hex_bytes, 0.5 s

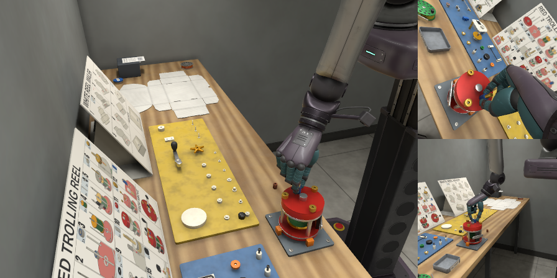R 192 494 582, 0 100 0, -66 0 -76, 2, tips 15 35 125, 16 59 126, 7 45 65, -10 42 58, -22 41 52. Base. Camera 614, -1 53 85, 100 3 0

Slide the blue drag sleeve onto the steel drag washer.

7DE7E57FA800800800FFF800800800800800800800800800800800800800800800800800800
